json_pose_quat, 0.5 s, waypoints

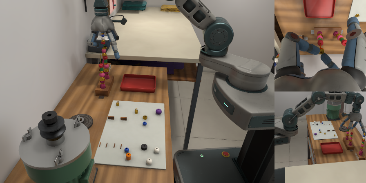R 635 -251 180, -1 3 -100, 82 57 0, 10, tips 0 -15 127, 102 0 154, 0 15 126, -106 0 152. Base. Camera 571 719 555, -8 -84 -53, -100 9 1
{"arm": {"position": [0.635, -0.251, 0.180], "rotation": [0.012, -0.461, -0.887, -0.008], "gripper": 0.010, "thumb": [0.000, -0.015, 0.127], "index": [0.102, 0.000, 0.154], "middle": [0.000, 0.015, 0.126], "ring": [-0.106, 0.000, 0.152]}, "base": [0.000, 0.000, 0.000]}

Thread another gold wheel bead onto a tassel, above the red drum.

{"arm": {"position": [0.634, -0.252, 0.143], "rotation": [0.011, -0.461, -0.887, -0.008], "gripper": 0.007, "thumb": [0.000, -0.013, 0.126], "index": [0.103, 0.000, 0.153], "middle": [0.000, 0.013, 0.125]}}
